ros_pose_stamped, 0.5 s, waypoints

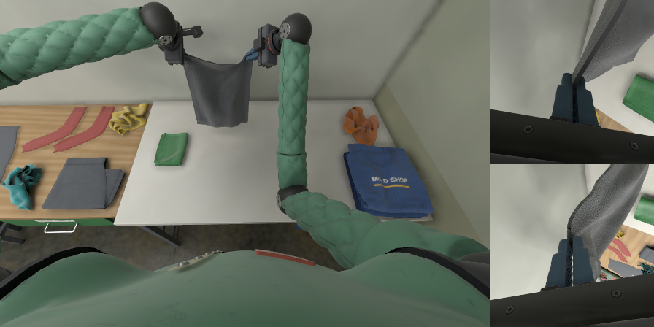R 834 -13 1269, 53 57 -62, -76 0 -65, 4. L 833 226 1269, 64 0 -77, -77 0 -64, 3. Base. Head 0 58. Camera 135 5 1674, 52 0 -85, 0 -100 0
right_pose: {position: {x: 0.8342, y: -0.0130, z: 1.2687}, orientation: {x: -0.706, y: 0.559, z: -0.034, w: 0.433}}
right_gripper: {position: 0.0042}
left_pose: {position: {x: 0.8330, y: 0.2261, z: 1.2695}, orientation: {x: -0.664, y: 0.665, z: -0.240, w: 0.242}}
left_gripper: {position: 0.0026}
base: {forward: 0.0000, left: 0.0000, turn_left: 0.000}
head: {pan: 0.001, tilt: 1.013}

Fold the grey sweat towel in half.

right_pose: {position: {x: 0.8510, y: -0.0174, z: 1.2674}, orientation: {x: -0.706, y: 0.559, z: -0.034, w: 0.433}}
right_gripper: {position: 0.0063}
left_pose: {position: {x: 0.8499, y: 0.2258, z: 1.2680}, orientation: {x: -0.663, y: 0.666, z: -0.240, w: 0.243}}
left_gripper: {position: 0.0011}
head: {pan: 0.002, tilt: 1.013}
